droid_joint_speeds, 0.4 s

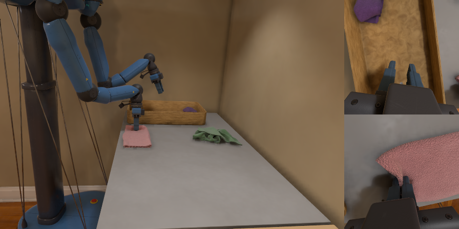R joints -53 16 75 -6 -97 41, 359 119 819, 3 -14 -99, 20 -97 14, 8. L joints 25 6 121 7 -105 -34, 480 376 1001, 37 5 -93, -18 -98 -13, 26. Torso joints 742. Base. Camera 564 -1198 1306, 0 96 -28, 100 2 6

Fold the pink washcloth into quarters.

[0.31, -0.32, 0.85, 0.25, -0.29, -0.29, 0.95, 0.01, 0.00, 0.00, 0.01, 0.00, -0.01, 0.72, 0.000, 0.000, 0.000, 0.000]
